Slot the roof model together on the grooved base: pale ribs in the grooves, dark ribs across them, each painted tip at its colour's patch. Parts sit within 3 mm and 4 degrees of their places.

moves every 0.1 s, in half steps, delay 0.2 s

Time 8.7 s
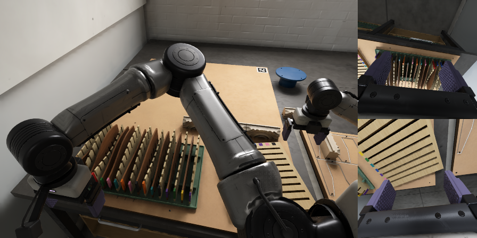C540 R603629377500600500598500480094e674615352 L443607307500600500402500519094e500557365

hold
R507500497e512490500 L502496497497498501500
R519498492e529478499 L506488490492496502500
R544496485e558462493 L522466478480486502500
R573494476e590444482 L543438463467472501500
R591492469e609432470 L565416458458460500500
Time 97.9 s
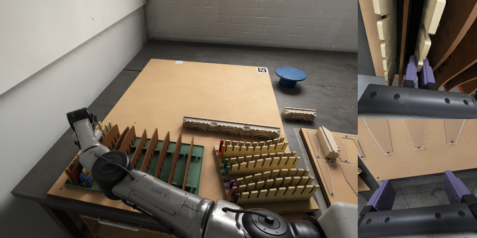C540 R700637341500600500598500481094e746607275 L407667396500600500598500482006e456616332

L500498500
L500486500
L499468502
L499436502
L500408500
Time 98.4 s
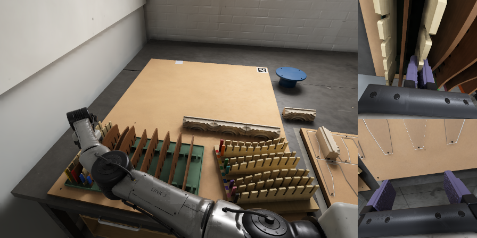C540 R700637341500600500598500481094e746607275 L407666396500600500598500481006e456616332

L498392499
L498394499
L500422500
L502454501
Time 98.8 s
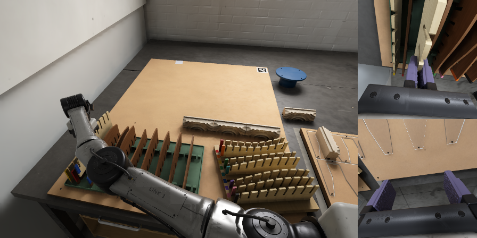C540 R700637341500600500598500481094e746607275 L406649396500600500598500481006e456610331

L502480501
hold
hold
hold
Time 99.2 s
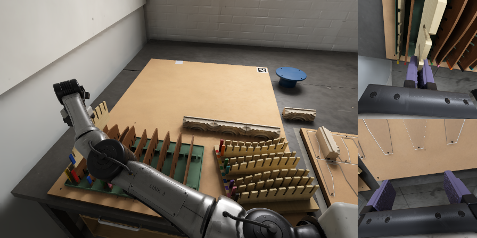C540 R700637341500600500598500481094e746607275 L406637396500600500598500482006e457605334

L510488499500502500500
L524478498502506501500
L550474495503512499500
L573478490501516498500
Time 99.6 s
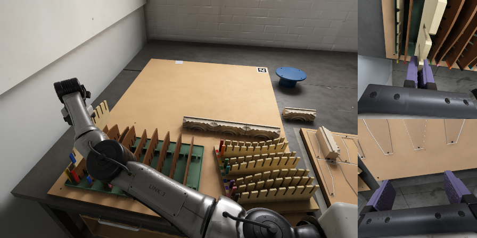C540 R700637341500600500598500481094e746607275 L408636396500600500598500481006e456605333

L600484485501522498500
L621494484501528498500
L634500483501530498500
L636500484499530497500
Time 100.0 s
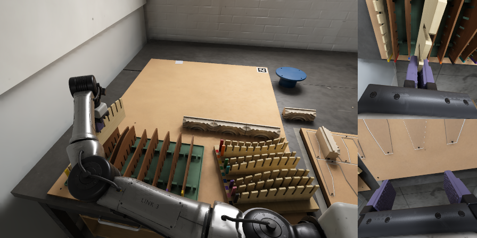C540 R700637341500600500598500481094e746607275 L425632394499600501594501467006e450606320

L636498484500530496500
L635498485500530496500
L633500484501530498500
L636500484501530498500
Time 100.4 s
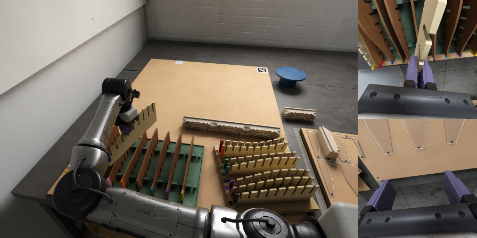C540 R700637341500600500598500481094e746607275 L453632390500600501585501447006e447605311

L636500484501530498500
L635500485499530497500
L635498485499530497500
L638498485499530497500
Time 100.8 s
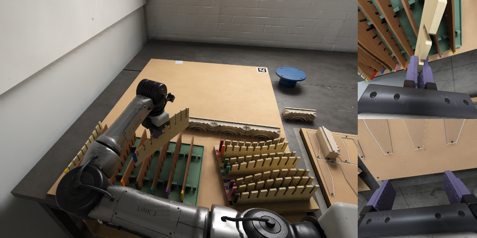C540 R700637341500600500598500481094e746607275 L481632386500600502572501430006e448605312

L635500485502530497500
L636500484502532497500
L636500484499532497500
Re502500501 L637498486499530497500e550484588
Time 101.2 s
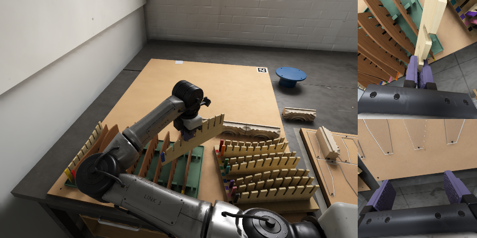C540 R700637341500600500598500481094e746607275 L509632382502600502555501416006e452609324

L637498486501530498500e558474591
Re502500501 L633496484501530498500
L634500483499530497500
L636498484500530496500
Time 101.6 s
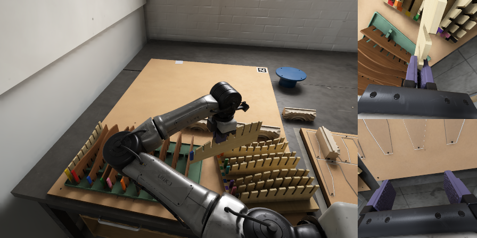C540 R700637341500600500598500481094e746607275 L538632379503600502535501406006e463608343

L630502485499528497500e598496585
L619500485501526498500e597482572
L589498488501520498500e577486551
L554498495501512498500e545490527
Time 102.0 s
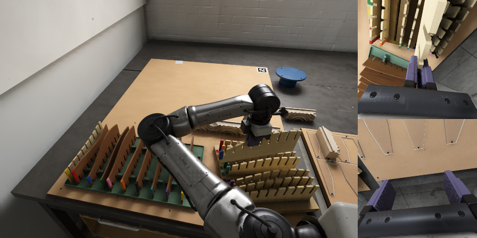C540 R700637341500600500598500481094e746607275 L565632375504600500514500401006e482608362

L524500498499506497500e519500511
Le503498502
L500498500500500500500
hold
